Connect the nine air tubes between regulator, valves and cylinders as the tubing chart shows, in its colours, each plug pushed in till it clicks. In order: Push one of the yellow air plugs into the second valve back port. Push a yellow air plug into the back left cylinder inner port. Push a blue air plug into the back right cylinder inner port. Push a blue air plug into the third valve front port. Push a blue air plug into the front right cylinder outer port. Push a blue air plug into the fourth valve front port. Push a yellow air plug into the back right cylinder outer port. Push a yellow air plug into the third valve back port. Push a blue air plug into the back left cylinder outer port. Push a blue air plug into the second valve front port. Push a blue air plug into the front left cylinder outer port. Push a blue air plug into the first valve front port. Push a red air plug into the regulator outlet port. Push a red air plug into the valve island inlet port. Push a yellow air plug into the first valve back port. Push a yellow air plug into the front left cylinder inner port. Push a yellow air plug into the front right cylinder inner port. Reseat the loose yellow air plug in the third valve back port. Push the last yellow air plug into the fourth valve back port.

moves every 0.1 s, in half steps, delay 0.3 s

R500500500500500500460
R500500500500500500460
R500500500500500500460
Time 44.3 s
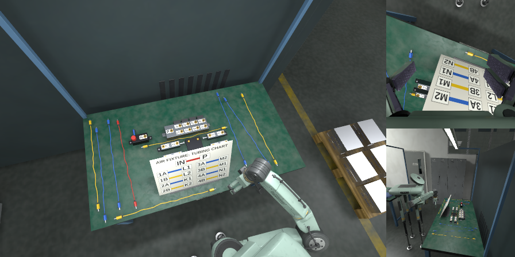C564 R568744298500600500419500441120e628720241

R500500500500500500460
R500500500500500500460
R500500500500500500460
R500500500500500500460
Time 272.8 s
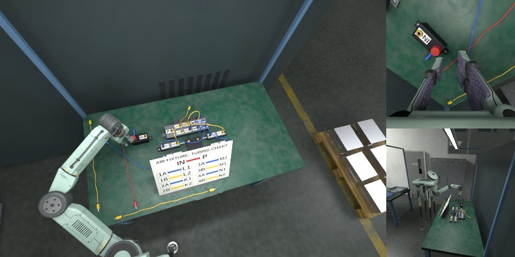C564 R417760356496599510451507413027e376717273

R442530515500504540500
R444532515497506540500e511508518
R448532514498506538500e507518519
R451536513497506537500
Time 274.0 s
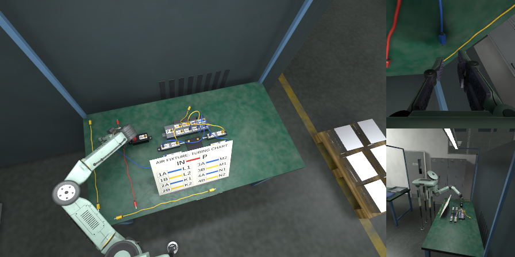C564 R386781365429570514452467419027e382720281

hold
R502526501e503506505
R503548500497500500500
R503550500
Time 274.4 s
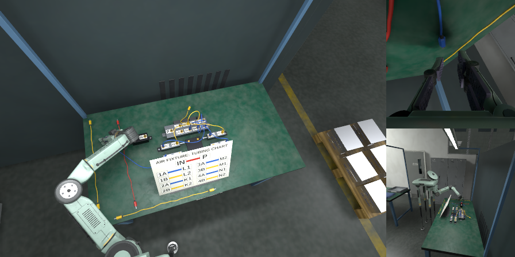C564 R385783365426566514452463420027e383721282

R502536501
R500524500
R500518500
hold
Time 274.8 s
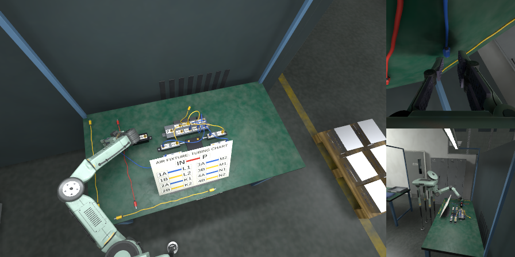C564 R385791365426566513452462421027e383724284

hold
R500510497498502499473
hold
hold
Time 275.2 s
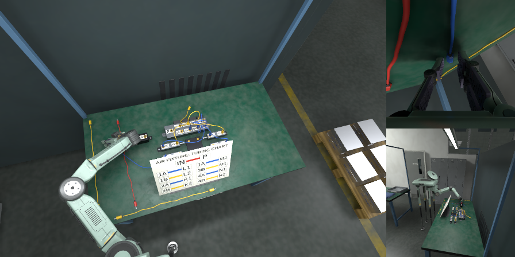C564 R385793365426566514452463420026e383726285

hold
R497506497
hold
hold
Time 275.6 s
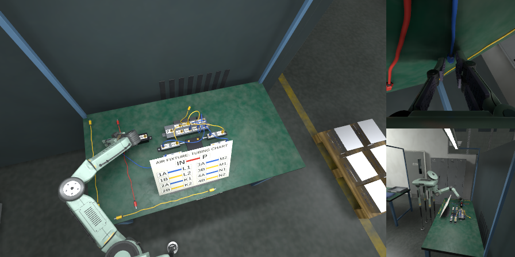C564 R386794365426566515451463421013e382726285

hold
hold
hold
R498494499
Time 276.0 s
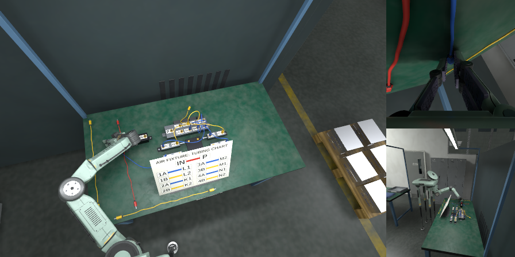C564 R386794365426566515451463421012e383726285

R498482499
R500460500e504474493
R500446500500498497500e505468491
R504438498500492484500e499472486
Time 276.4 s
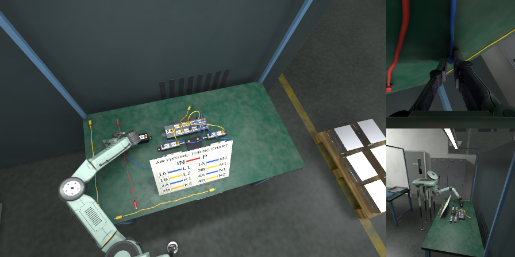C564 R385794365426566514451462421012e383726285

R508440497501486472500e493480483
R521442497500484466500e495486488
R534448500500484463500e500492497
R544452504502484462500e503496503
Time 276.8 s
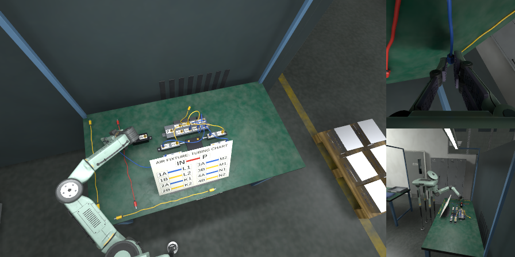C564 R386782365431571512451466419012e382720281

R547458507502486462500e506498505
R554460508502488462500
R559462509502488462500
R563464510502490462500
